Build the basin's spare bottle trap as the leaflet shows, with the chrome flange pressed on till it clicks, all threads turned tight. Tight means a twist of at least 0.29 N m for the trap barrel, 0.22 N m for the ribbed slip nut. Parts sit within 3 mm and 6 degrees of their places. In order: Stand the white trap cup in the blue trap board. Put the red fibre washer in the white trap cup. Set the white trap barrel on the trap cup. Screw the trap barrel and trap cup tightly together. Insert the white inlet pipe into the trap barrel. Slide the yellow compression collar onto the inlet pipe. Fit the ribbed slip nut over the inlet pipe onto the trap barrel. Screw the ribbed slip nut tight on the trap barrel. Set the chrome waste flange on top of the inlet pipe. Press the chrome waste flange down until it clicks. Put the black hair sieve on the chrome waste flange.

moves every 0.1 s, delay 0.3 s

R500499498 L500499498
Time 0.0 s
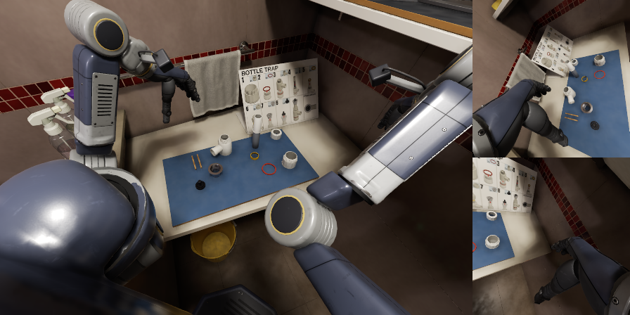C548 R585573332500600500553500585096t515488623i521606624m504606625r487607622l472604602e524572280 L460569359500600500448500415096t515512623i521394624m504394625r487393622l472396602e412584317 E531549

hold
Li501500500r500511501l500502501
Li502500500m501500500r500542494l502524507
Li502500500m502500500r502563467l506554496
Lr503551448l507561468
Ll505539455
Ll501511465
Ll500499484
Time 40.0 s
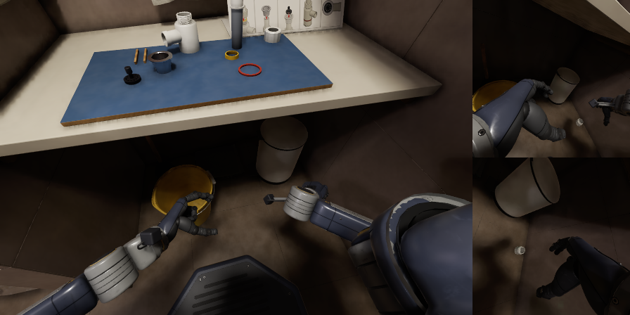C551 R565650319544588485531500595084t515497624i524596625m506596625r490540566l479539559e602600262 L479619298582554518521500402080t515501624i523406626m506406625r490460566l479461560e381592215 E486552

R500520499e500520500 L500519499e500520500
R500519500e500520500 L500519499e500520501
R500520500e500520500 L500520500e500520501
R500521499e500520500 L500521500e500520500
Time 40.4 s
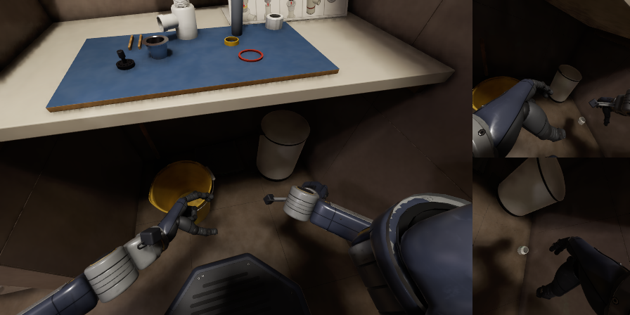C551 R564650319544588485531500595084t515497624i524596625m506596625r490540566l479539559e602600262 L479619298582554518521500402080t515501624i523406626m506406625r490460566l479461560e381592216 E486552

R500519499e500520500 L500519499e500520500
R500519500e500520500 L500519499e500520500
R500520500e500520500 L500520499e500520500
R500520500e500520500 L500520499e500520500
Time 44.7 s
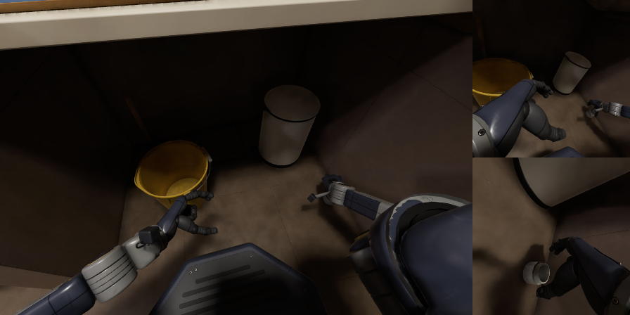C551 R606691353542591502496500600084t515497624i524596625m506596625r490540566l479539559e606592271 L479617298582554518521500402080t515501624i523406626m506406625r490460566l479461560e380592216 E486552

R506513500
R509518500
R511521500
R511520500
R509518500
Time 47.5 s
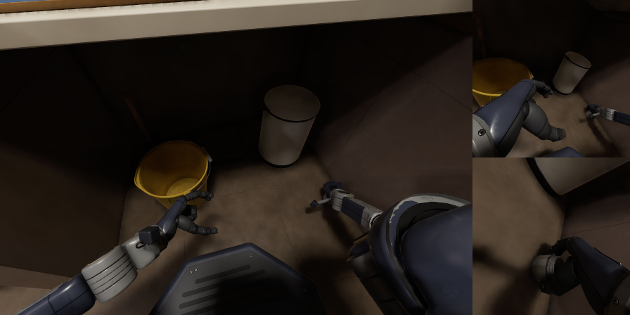C551 R613706354542591502496500600055t515510625i524580626m506580625r490540566l479539559e597603273 L479617298582554518521500402080t515501624i523406626m506406625r490460566l479461560e380592216 E486552

Rt502535492r500500497
R500496500t502536491i498479496m499481495r500500497l501501498
R499492499l501501498
R496483498r500500497l501501498e512487498
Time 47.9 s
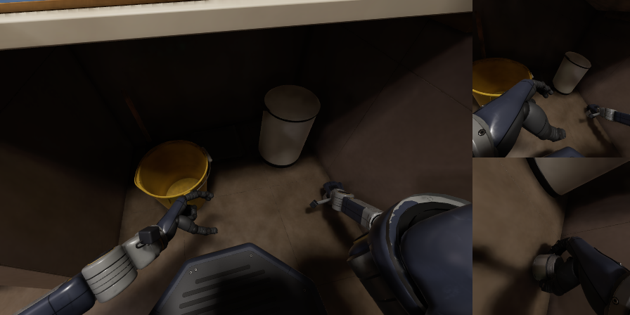C551 R613706354542591501496500600052t515513624i524580625m506580625r490540563l479540557e597603273 L479617298582554518521500402080t515501624i523406626m506406625r490460566l479461560e380592216 E486552

R490472497500501499500t503537491r500500497l500500498e518479496
R485464492500503499500e521477491
R477462484500505500500r500501497l500500498e519479485
R472463478500507501500e514484482
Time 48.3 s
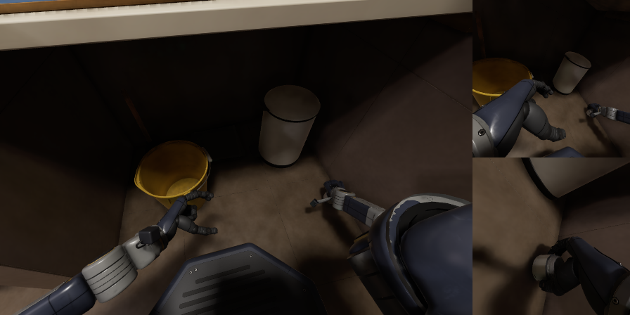C551 R612701353542591502496500600052t515512624i524579625m506579625r490540560l479541554e600600272 L479617298582554518521500402080t515501624i523406626m506406625r490460566l479461560e380592216 E486552

R469465476500507500500
R468467475499507500500r499501499l500501499
R468467475499507500500
R468467475500507500500
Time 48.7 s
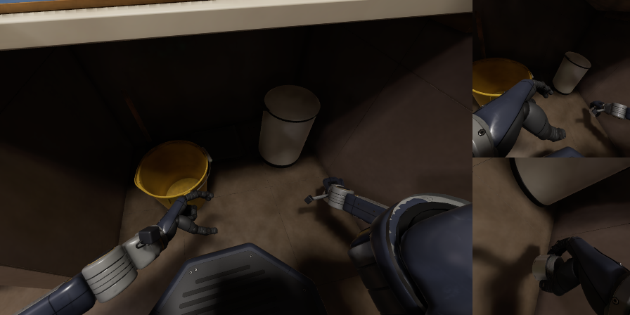C551 R601684345542591499505499600052t515512624i524579625m506579625r490541557l479541552e608591265 L479617298582554518521500402080t515501624i523406626m506406625r490460566l479461560e380592216 E486552

R468467475500507500500r500502499e501499494
R468467476500507500500e503493508
R468468476499507500500e501497511
R468468475499507500500e497505509
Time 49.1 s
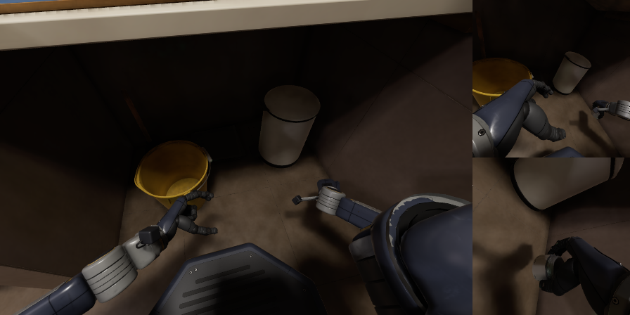C551 R587670334542591494515499599052t515512624i524579625m506579625r490542556l478542551e609590258 L479617298582554518521500402080t515501624i523406626m506406625r490460566l479461560e380592216 E486552

R468468475500507500500e496504518
R473473480500506499500e495505520
R481481486500504499500
R488489492
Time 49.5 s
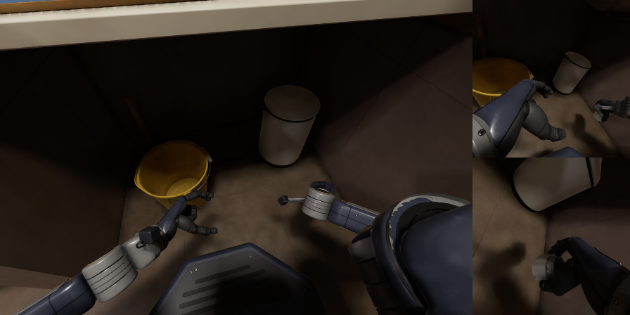C551 R572655323541591489526500597052t515512624i524579625m506579625r490543556l478542551e610589260 L479617298582554518521500402080t515501624i523406626m506406625r490460566l479461560e380592216 E486552

R495495497500501500500
hold
hold
hold
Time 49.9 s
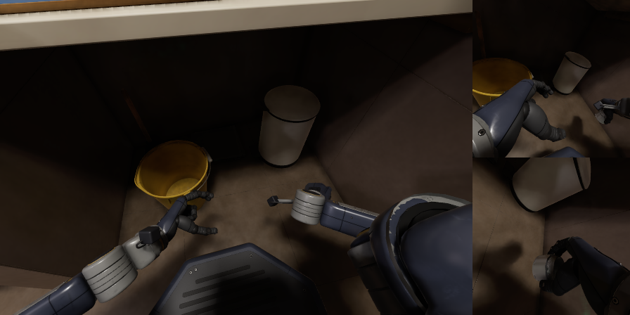C551 R565648317541591488530499595052t515512624i524579625m506579625r490543556l478542551e608592266 L479617298582554518521500402080t515501624i523406626m506406625r490460566l479461560e380592216 E486552

R500499500 L500499500
R500496500 L500497500
R500493500e500493501 L500493499e500493500
R500490500e500488501 L500490499e500489499
R500488500e500486500 L500487499e501487499
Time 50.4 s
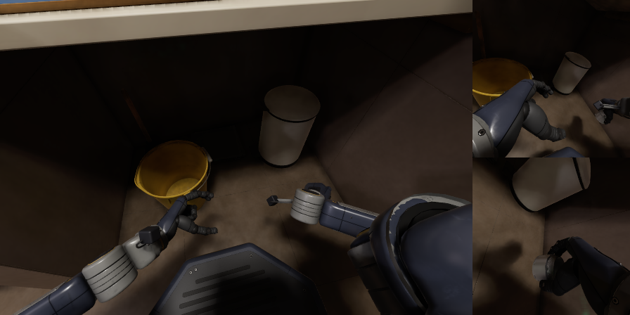C551 R565648317540591487531500595052t515512624i524579625m506579625r490543556l478542551e607593266 L479617298582554518521500402080t515501624i523406626m506406625r490460566l479461560e380592216 E486552

R500485499e500485500 L500485500e500485500
R500481499t502537491m500483496e500482500 L500481500e500482500
R500478500e500480500 L500479500e500480501
R500476500e500479500 L500476500e499478501
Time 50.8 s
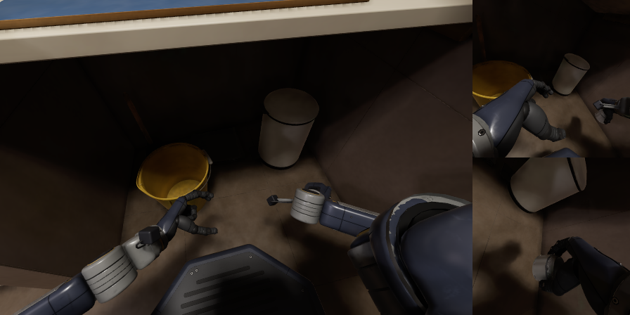C551 R565648317541591487530500595052t515512624i524579625m506579625r490543556l478542551e607593266 L479617298582554518521500402080t515501624i523406626m506406625r490460566l479461560e380593216 E486552

R500475500e500479500 L500475499e499477502
R500476500e500479500 L500477499e499478501
R500478499e500479500 L500478500e500479500
R500478499e500479500 L500478500e500479500
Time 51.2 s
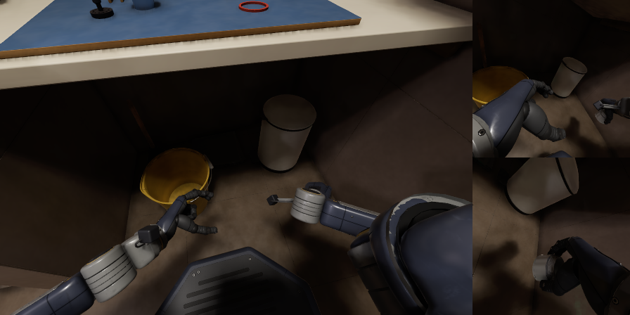C551 R565647317541591487530500595052t514512624i524579625m506579625r490543556l478542551e607593266 L479616298582554518521500402080t515501624i523406626m506406625r490460566l479461560e380593217 E486552

R500479500e500479500 L500478499e500479500
R500479500e500480501 L500479499e500480500
R500480500e500481501 L500481500e500481500
R500481499e500481500 L500482500e501481499
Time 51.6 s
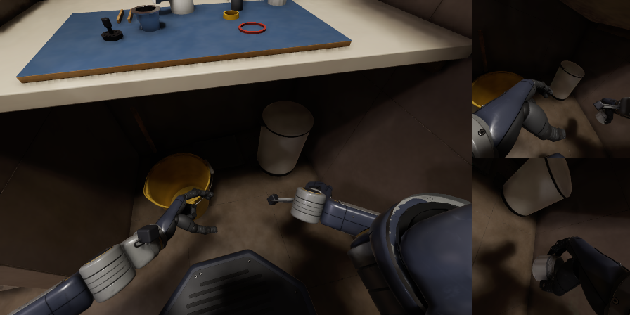C551 R565646317541591487531500595052t514512624i524579625m506579625r490543556l478542551e607593266 L479616298582554518521500402080t515501624i523406626m506406625r490460566l479461560e380593217 E486552

R500480499e500480500 L500480499e500480499
R500480500e500481500 L500480499e500480500
R500481500e499481500 L500481500e500481500
R500480500e500480500 L500480500e500480500
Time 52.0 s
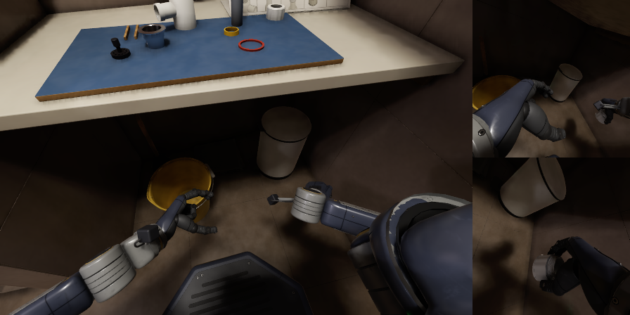C551 R565647317541591487531500595052t514512624i524579625m506579625r490543556l478542551e608593266 L479616298582554518521500402080t515501624i523406626m506406625r490460566l479461560e380593217 E486552

R500479499e500480500 L500479499e500480500
R500480499e500481500 L500480499e500481500
R500480499e500481500 L500481499e500481500
R500480500e500481501 L500480500e500481500
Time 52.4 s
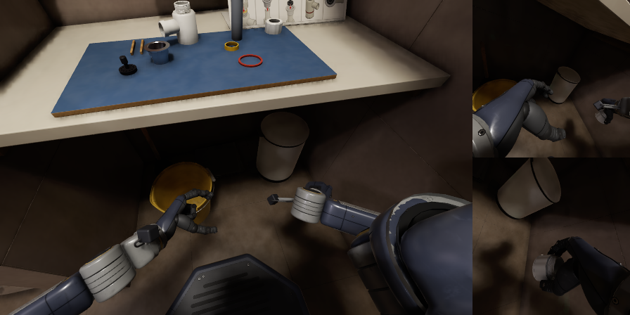C551 R565647317540591487530500595052t514512624i524579625m506579625r490543556l478542551e608593266 L479616298582554518521500402080t515501624i523406626m506406625r490460566l479461560e380593217 E486552

R500480500e500481501 L500480499e500481500
R500481500e500482500 L500481499e500481500
R500481499e500482500 L500481500e500481500
R500480499e500481500 L500481500e500481500
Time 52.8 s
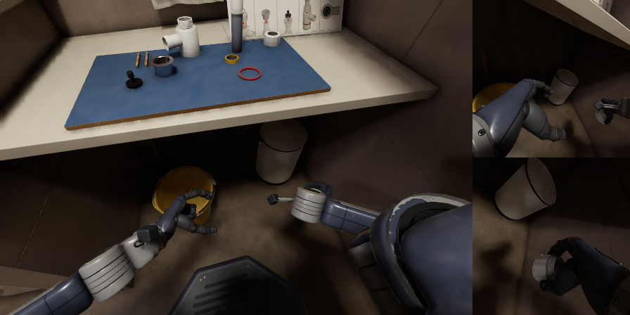C551 R565646317541591487531500595052t514512624i524579625m506579625r490543556l478542551e608593266 L479615298582554518521500402080t515501624i523406626m506406625r490460566l479461560e380593217 E486552

R500480500e500481500 L500481499e500481500
R500481500e500481500 L500481499e500481500
R500482499e499481500 L500481499e500481500
R500481499e499481500 L500481499e501481499
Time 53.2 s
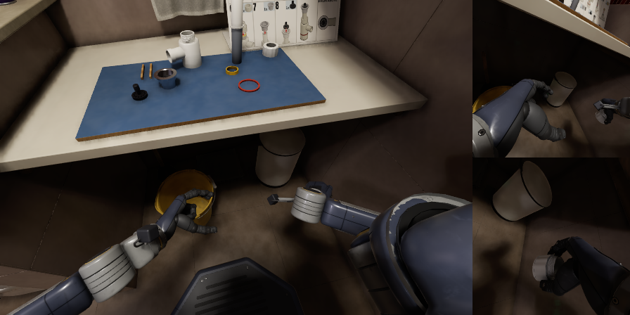C551 R565646317541591487531500595052t514512624i524579625m506579625r490543556l478542551e608593266 L479615298582554518521500402080t515501624i523406626m506406625r490460566l479461560e380593217 E486552

R500480499e500481500 L500480500e501481500
R500479500t504537490i498480497m500482495e500480501 L500479500e500480501
R500479500e500480501 L500480499e500480501
R500481499e500481500 L500481499e500481499
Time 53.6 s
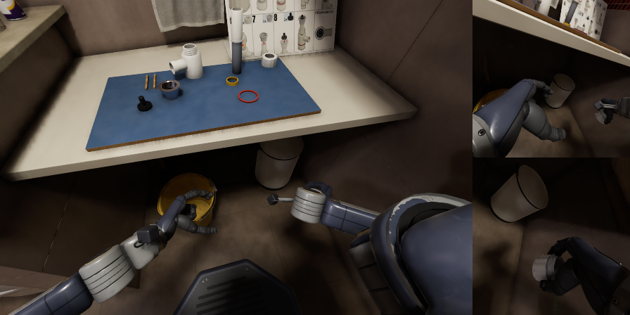C551 R565647317541591487531500595052t514512624i524579625m506579625r490543556l478542551e608593266 L479616298582554518521500402080t515501624i523406626m506406625r490460566l479461560e380593217 E486552

R500481499e500481500 L500481499e500481499
R500480499e500481500 L500480499e500480500
R500480500e499481500 L500481499e500480500
R500479500e500481500 L500480499e500480500
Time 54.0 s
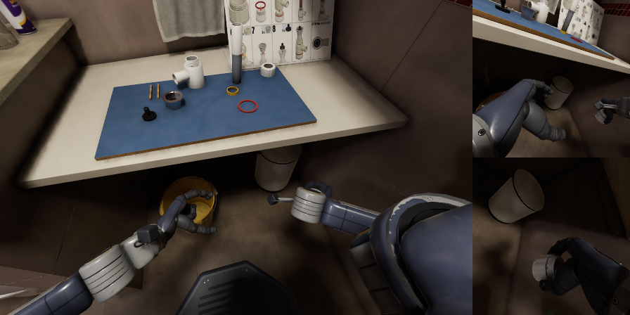C551 R565647317541591487531500595052t515512624i524580626m506579625r490543556l478542551e608593266 L479616298582554518521500402080t515501624i523406626m506406625r490460566l479461560e380593217 E486552

R500480499e500481501 L500480500e500481500
R500480499e500481501 L500480500e500481500
R500480499e500481500 L500480499e500481500
R500481499e500481500 L500481499e500481500
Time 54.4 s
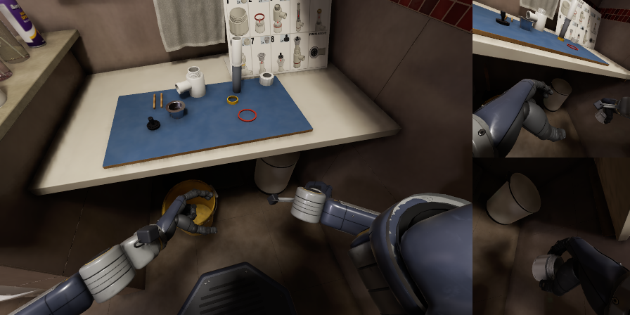C551 R565646317541591487531500595052t515513624i524580626m506579625r490543556l478542551e608593266 L479616298582554518521500402080t515501624i523406626m506406625r490460566l479461560e380593217 E486552

R500483499e499481500 L500483499e501481499
R500485500e499481500 L500485499e502482498
R500487500e499484500 L500487499e502485498
R500490499e500489500 L500491499e501489499
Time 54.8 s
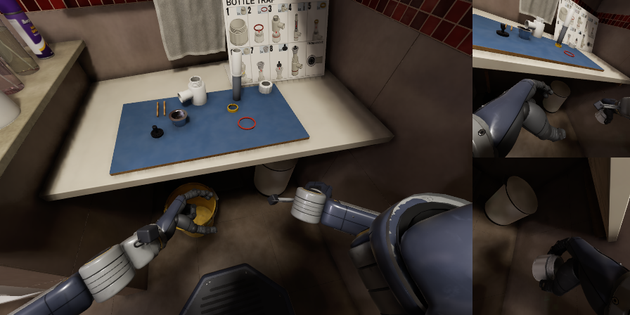C551 R565647317541591487531500595052t515513624i524580626m506579625r490543556l478542551e608593266 L479616298582554518521500402080t515501624i523406626m506406625r490460566l479461560e380593217 E486552

R500494499e500494500 L500494499e500494501
hold
R500498499
hold
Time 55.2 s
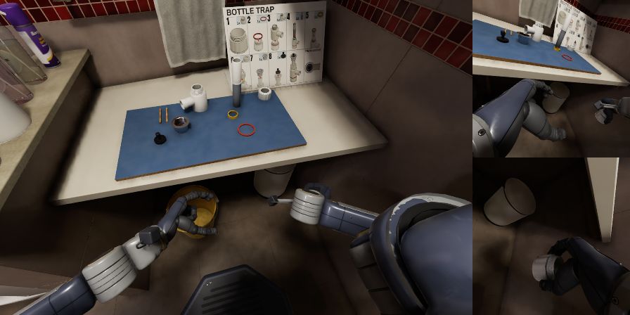C551 R565649317540591487531500595052t515513624i524580626m506579625r490543556l478542551e607593266 L479618298582554518521500402080t515501624i523406626m506406625r490460566l479461560e380593216 E486552

hold
hold
hold
R500497500 L500497500
R500492500e500494501 L500493500e500493500
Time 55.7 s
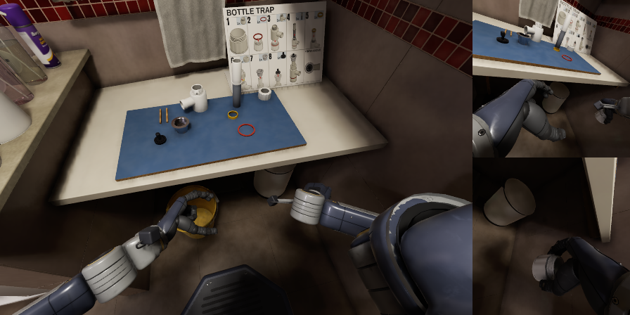C551 R565648317540591487530500595052t515513624i524580626m506579625r490543556l478542551e607592266 L479617298582554518521500402080t515501624i523406626m506406625r490460566l479461560e380592216 E486552

R500488499e500487500 L500488499e501487499
R500484499e500483500 L500484499e501483499
R500480499e500481500 L500480499e500481500
R500476499e500480501 L500476499e499479502
R500474499e500480501 L500474499e498478503
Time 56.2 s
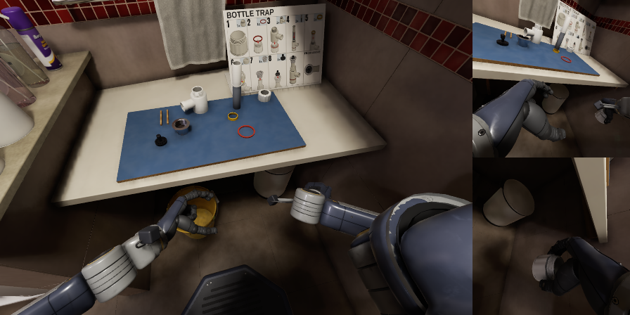C551 R565648317541591487530500595052t515513624i524580626m506579625r490543556l478542551e607592266 L479617298582554518521500402080t515501624i523406626m506406625r490460566l479461560e380592216 E486552

R500477499e500480500 L500477499e499479502
R500479499e500481500 L500480499e500480500
R500480499e500481500 L500480499e500481500
R500481500t502537491i498480496e499481501 L500481499e500481500
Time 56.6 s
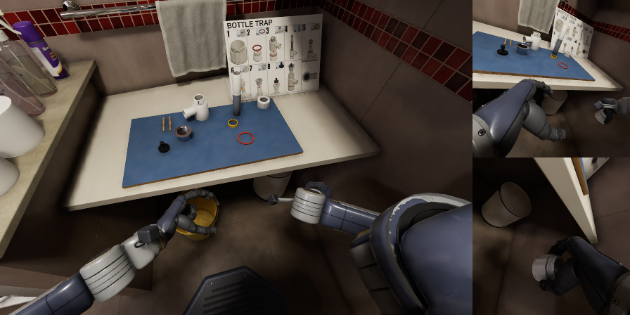C551 R565647317541591487531499595052t515513624i524580626m506579625r490543556l478542551e608592266 L479616298582554518521500402080t515501624i523406626m506406625r490460566l479461560e380592217 E486552

R499480500e499481501 L500480499e500481500
R499480499e499481500 L500481499e500481500
R500481499e500481500 L500481499e501481500
R500480499e500481500 L500480499e500481500
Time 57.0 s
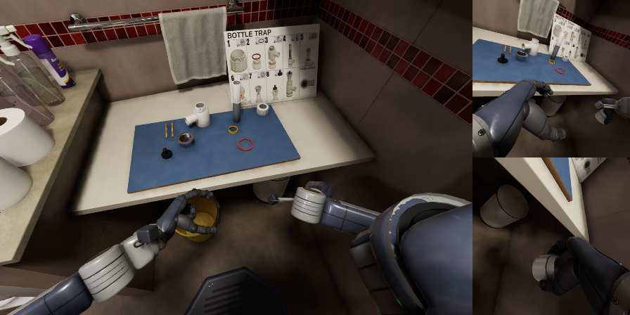C551 R565646317541591487531500595052t515512624i524580626m506579625r490543556l478542551e608592266 L479615298582554518521500402080t515501624i523406626m506406625r490460566l479461560e380591217 E486552

R500480499e500481500 L500480499e500481500
R500481499e500481500 L500481499e500481500
R500480499e500481500 L500480499e500481500
R500480499e500481500 L500481499e500481500
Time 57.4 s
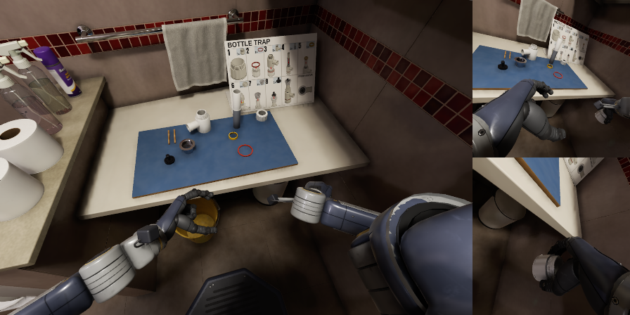C551 R565646317541591487531500595052t515512624i524579625m506579625r490543556l478542551e608592266 L479615298582554518521500402080t515501624i523406626m506406625r490460566l479461560e380592217 E486552

R500480499e500481500 L500481499e500481500
R500480499e500481500 L500480499e500481500
R500480499e500481500 L500480499e500481500
R500481499e500481501 L500481499e500481500
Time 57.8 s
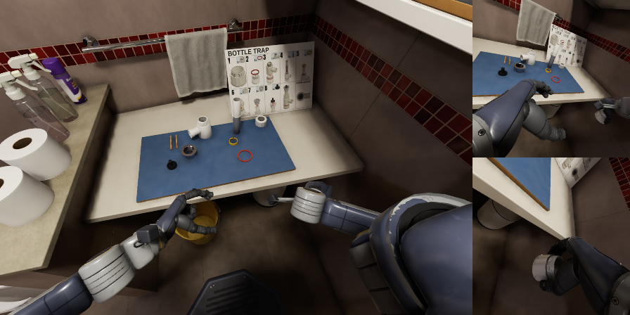C551 R565646317540591487531500595052t515512624i524579625m506579625r490543556l478542551e608592266 L479615298582554518521500402080t515501624i523406626m506406625r490460566l479461560e380591217 E486552

R500481500e500481501 L500481499e500481500
R500482500e500481500 L500482499e500481500
R500481499e500481500 L500481499e500481500
R500480499e500481500 L500480499e500481500
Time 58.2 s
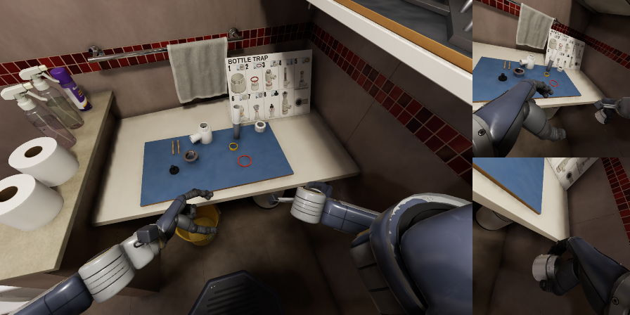C551 R565646317540591487531500595052t515512624i524579625m506579625r490543556l478542551e608592266 L479615298582554518521500402080t515501624i523406626m506406625r490460566l479461560e380592217 E486552

R500482499e499481500 L500483499e501482499
R500487499e499482500 L500488499e502483498
R500493499e499489500 L500492499e501489498
R500497499
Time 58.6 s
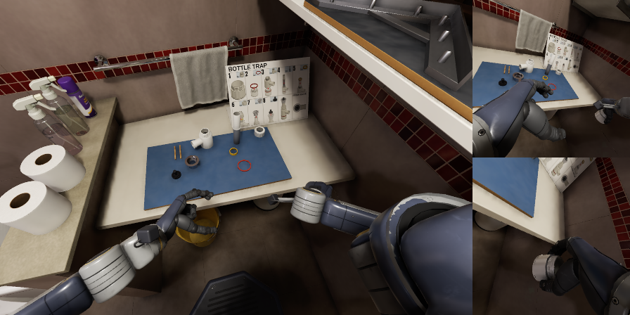C551 R565646317541591487530500595052t515512624i524579625m506579625r490543556l478542551e608592266 L479616298582554518521500402080t515501624i523406626m506406625r490460566l479461560e380592217 E486552

hold
R500498499
hold
hold
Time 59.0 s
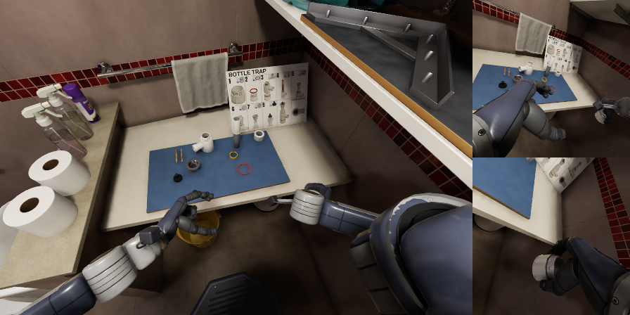C551 R565649317540591487531500595052t515512624i524579625m506579625r490543556l478542551e607593266 L479618298582554518521500402080t515501624i523406626m506406625r490460566l479461560e380592216 E486552

B501501500
B505510500
B511523500
B517536500
B521542501
